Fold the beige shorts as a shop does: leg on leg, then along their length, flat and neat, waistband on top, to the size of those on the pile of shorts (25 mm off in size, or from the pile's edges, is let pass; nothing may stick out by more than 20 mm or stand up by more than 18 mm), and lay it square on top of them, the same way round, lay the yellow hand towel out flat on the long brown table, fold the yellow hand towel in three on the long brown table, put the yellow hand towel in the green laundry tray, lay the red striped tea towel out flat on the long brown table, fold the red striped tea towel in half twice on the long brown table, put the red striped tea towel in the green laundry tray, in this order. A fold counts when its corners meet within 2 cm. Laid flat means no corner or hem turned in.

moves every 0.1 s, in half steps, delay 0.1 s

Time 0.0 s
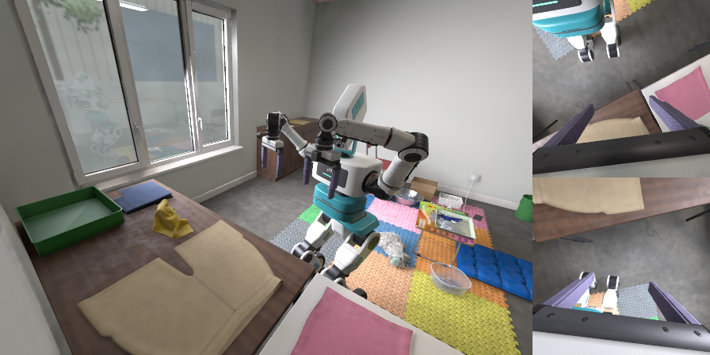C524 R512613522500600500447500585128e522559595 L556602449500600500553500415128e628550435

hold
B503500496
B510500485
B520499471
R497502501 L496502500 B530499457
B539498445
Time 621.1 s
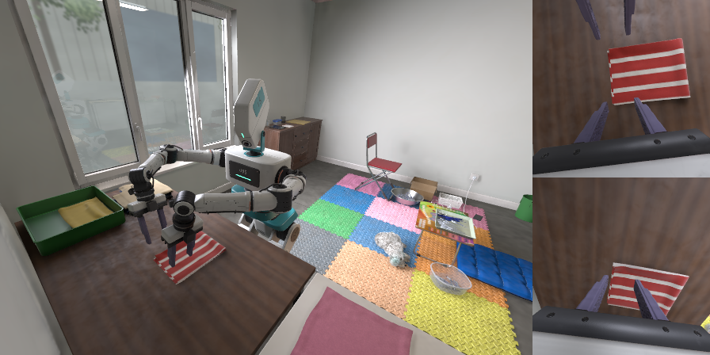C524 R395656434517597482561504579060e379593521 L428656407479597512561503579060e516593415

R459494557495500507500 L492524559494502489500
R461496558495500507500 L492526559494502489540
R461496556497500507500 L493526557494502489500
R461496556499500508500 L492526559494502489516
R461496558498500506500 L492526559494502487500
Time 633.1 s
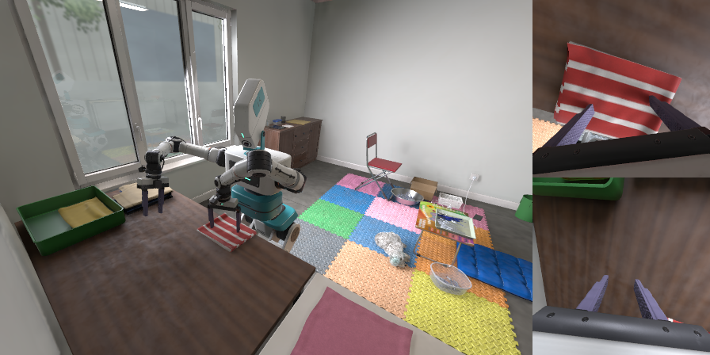C524 R371653475495596471558526577060e368595569 L455678482500600500402500520127e497569436

L507504509
hold
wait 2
L503506503
L505506504
L506504507
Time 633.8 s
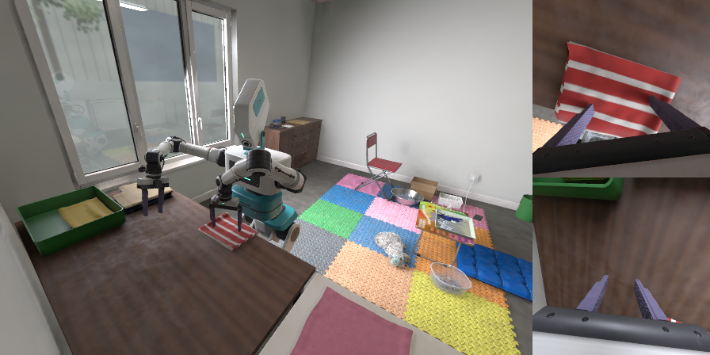C524 R371653475495596471558526577060e368595569 L457678484500600500402500520127e497569436

L506504507500502500500
hold
hold
hold
hold
L502490501
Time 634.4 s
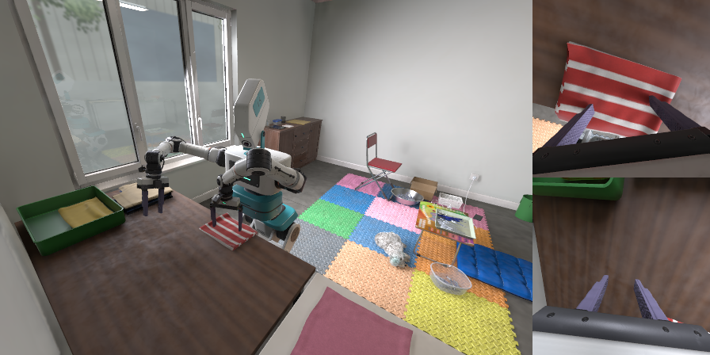C524 R371653475495596471558526577060e368595569 L457678485500600500402500521127e497569437

L502476501
L500468500
L499468497500502500494
R500500500497502501500 L495476479494514498500
R503502499494500504500 L494486459488526498487
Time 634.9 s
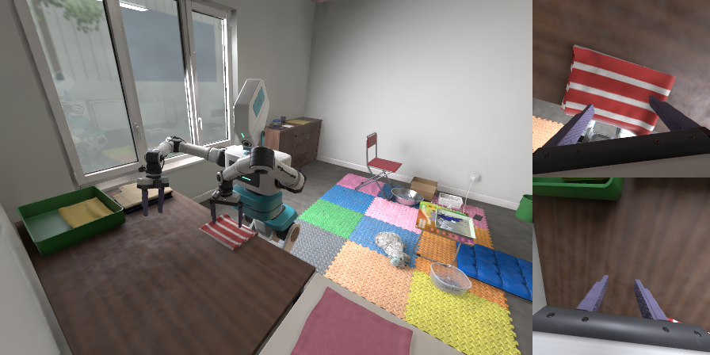C524 R371653475495596471558526577060e368595569 L458672484500600500402500521127e500566436

R503502499494500504500 L492490454488530498500
R503500499494500504500 L493490452486532497493
R505502498494500504500 L495490453485532499500
R506502496494500504500 L494490455485532499493
R508504497494500504500 L493490457485532499500
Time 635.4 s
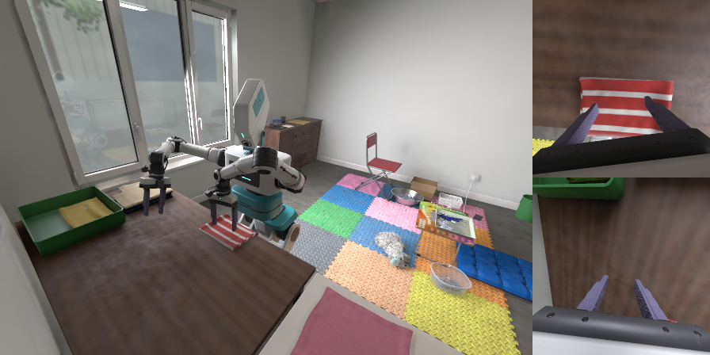C524 R372654474491594466558533575060e368596572 L456669472500599488412506548107e503566434

R508504497494500504500 L491490456485530499493
R512504496494500504500 L495490457486530497500
R513504494494500504500 L495490457486532497494
R513504494494500504500 L494490459485532499500
R513504494494500504500 L494490461485532499493
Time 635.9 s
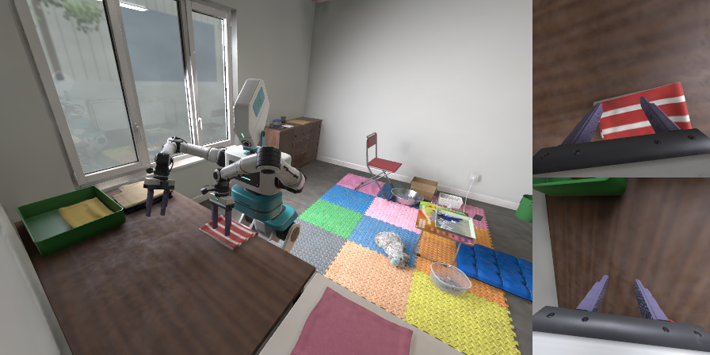C524 R375655473488591461556539573060e368597573 L454666460497597476431516570087e506565433

R516504493494500504500 L495492462485532499500
R518506492495500502500 L495496462486530497493
R518506492497500503500 L495498464486530497500
R518506492496500505500 L495500464485532499493e513494499
R521506491494500504500 L496500466485532499500e516492498
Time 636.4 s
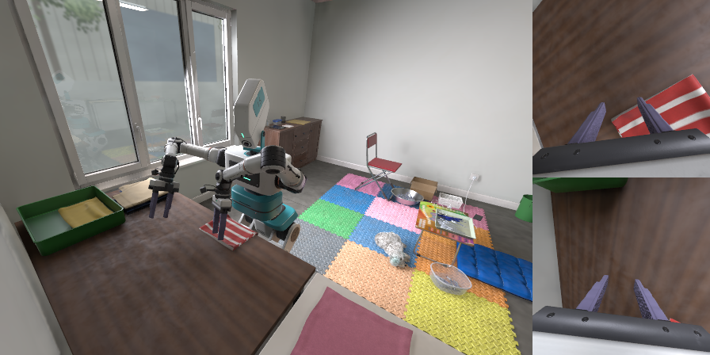C524 R379656471484589456555545571060e368598572 L452664450490593465455527585073e510564432

R521506491494500504500 L495498468485532499493e517496496
R523508490494500504500e500492489 L495500468486532497500e518498492
R526508489494500504500 L495500468488530498500e518500492
R526506489494500504500 L496500471487530499500
R528510487494498504500 L496500471485532499500
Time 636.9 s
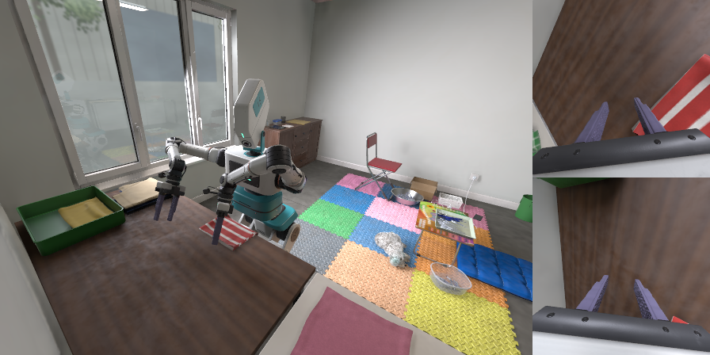C524 R385658468480585452553551568060e368597569 L451664441480588458483539590059e514563430

R528510487494500504500 L496500473486532497500
R528508487494500504500 L495500474486532497500
R531508486494500504500 L497500475485532499500
R534510485494500504500 L498500478487532499500
R534512485494500504500 L498500478486530497500e524496494
